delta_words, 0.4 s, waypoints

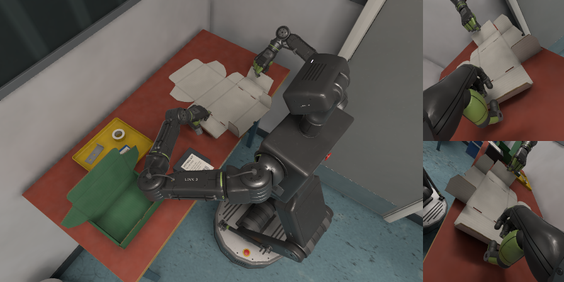R 288 1028 1010, -11 99 -9, -72 -14 -68, 13, tips 17 28 102, 17 70 107, 6 44 75, -10 40 66, -21 39 60. L -12 1029 700, 10 99 11, -66 15 -74, 14, tips 16 -28 102, 17 -69 108, 6 -44 74, -10 -40 66, -22 -39 59. Base. Camera 1969, 3 86 51, 100 -3 0

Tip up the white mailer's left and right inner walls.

R right 4 down 10 away 3 tipnear 1 close 1t500501503i500500500m500500499r500500499l500500500 L left 3 down 9 near 4 tipaway 0 close 2t502498503i500499500m500500500r500500500l500500500 B500500500
